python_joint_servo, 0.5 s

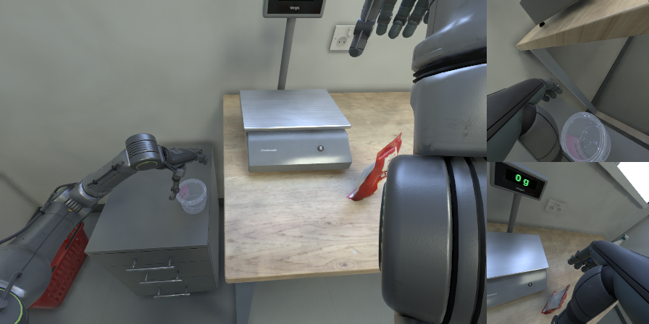R joints 122 4 33 13 -113 29, 706 76 660, 0 0 -100, 100 0 0, 114, tips 18 -13 147, 25 124 148, 5 125 149, -15 125 145, -33 123 122. L joints 22 55 129 43 -106 48, 552 445 162, 0 0 -100, -97 -26 0, 114, tips 17 35 133, 25 -146 134, 5 -146 135, -15 -146 130, -34 -140 109. Torso joints 478. Camera 293 -16 756, 54 45 -71, 66 -75 2
right.servo_j([2.123, 0.069, 0.581, 0.223, -1.973, 0.508])
right.gripper.move(0.114)
right.move_thumb(0.018, -0.013, 0.147)
right.move_index(0.025, 0.124, 0.148)
right.move_middle(0.005, 0.125, 0.149)
right.move_ring(-0.015, 0.125, 0.145)
right.move_little(-0.033, 0.123, 0.122)
left.servo_j([0.387, 0.964, 2.256, 0.757, -1.842, 0.829])
left.gripper.move(0.114)
left.move_thumb(0.017, 0.035, 0.133)
left.move_index(0.025, -0.146, 0.134)
left.move_middle(0.005, -0.146, 0.135)
left.move_ring(-0.015, -0.146, 0.130)
left.move_little(-0.034, -0.140, 0.109)
torso.move(0.478)

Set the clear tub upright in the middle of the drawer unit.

left.servo_j([0.280, 0.875, 2.232, 0.631, -1.762, 0.750])
left.move_thumb(0.018, 0.026, 0.140)
left.move_index(0.025, -0.135, 0.141)
left.move_middle(0.005, -0.136, 0.142)
left.move_ring(-0.015, -0.136, 0.138)
left.move_little(-0.034, -0.133, 0.115)
